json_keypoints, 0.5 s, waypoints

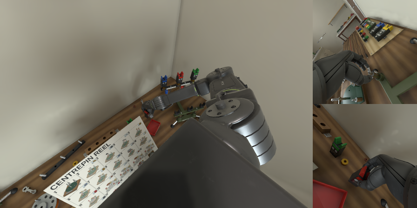R 452 -286 906, 0 0 -100, 99 17 0, 23, tips 12 20 104, 20 56 105, 5 56 105, -8 35 47, -18 35 42. L 379 652 960, -1 -1 -100, 6 -100 1, 20, tips 12 -23 104, 20 -56 105, 6 -56 105, -8 -34 56, -18 -33 50. Base. Head -43 54. Camera 108 -49 1579, 42 -40 -81, -68 -73 0
{"right": {"points": [452.2, -287.1, 1026.0, 430.4, -290.1, 906.1, 472.9, -282.9, 906.0], "thumb": [12.2, 20.2, 103.9], "index": [20.2, 55.9, 105.0], "middle": [5.3, 56.0, 105.1], "ring": [-8.0, 35.3, 46.9], "little": [-18.2, 34.8, 42.4]}, "left": {"points": [380.4, 652.8, 1080.2, 380.5, 631.7, 960.4, 378.0, 672.0, 960.1], "thumb": [12.5, -22.9, 104.3], "index": [20.4, -55.9, 104.9], "middle": [5.6, -56.0, 105.5], "ring": [-8.0, -33.8, 55.8], "little": [-18.1, -33.2, 49.6]}, "base": [0.0, 0.0, 0.000], "head": [-0.750, 0.948]}

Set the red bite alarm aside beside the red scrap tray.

{"right": {"points": [346.0, -288.8, 1053.2, 331.3, -290.5, 933.3, 358.4, -282.9, 933.2], "thumb": [13.9, 36.0, 99.5], "index": [18.5, 48.7, 103.1], "middle": [4.6, 47.3, 102.1], "ring": [-8.2, 34.6, 47.5], "little": [-18.0, 34.9, 42.4]}, "left": {"points": [379.2, 651.7, 1080.1, 380.3, 631.6, 960.1, 377.9, 671.9, 960.1], "thumb": [12.7, -22.6, 104.4], "index": [19.9, -56.5, 104.9], "ring": [-8.1, -33.5, 55.3], "little": [-17.2, -33.3, 50.3]}, "base": [0.1, -0.2, 0.001], "head": [-0.748, 0.948]}
